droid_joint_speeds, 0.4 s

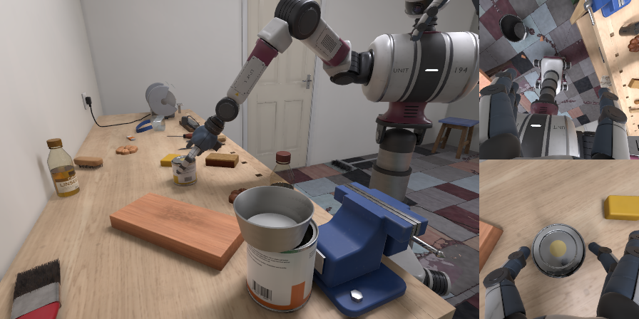R joints 123 29 -42 93 -139 -6 -92, 385 -763 69, 11 -63 -77, -98 -17 0, 96, tips 0 -58 145, 23 102 129, 0 56 146, -23 102 129. L joints 130 3 94 77 129 103 -9, 383 -70 440, 0 0 -100, 0 -100 0, 126, tips 0 76 145, 23 -74 147, 0 -74 147, -23 -74 147. Torso joints 316. Camera 1117 -415 381, -91 -20 -36, -21 98 -1

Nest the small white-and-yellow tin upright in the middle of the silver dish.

[0.00, 0.01, 0.00, 0.00, -0.01, 0.00, 0.00, 0.35, 0.000, 0.026, 0.000, 0.000, 0.000, 0.000, 0.000, -0.023, 0.000, 0.000, 0.000, 0.000, 0.00, 0.00, 0.00, 0.00, 0.00, 0.00, 0.00, 0.00, 0.000, 0.000, 0.000, 0.000, 0.000, 0.000, 0.000, 0.000, 0.000, 0.000, 0.000, 0.000, 0.000]
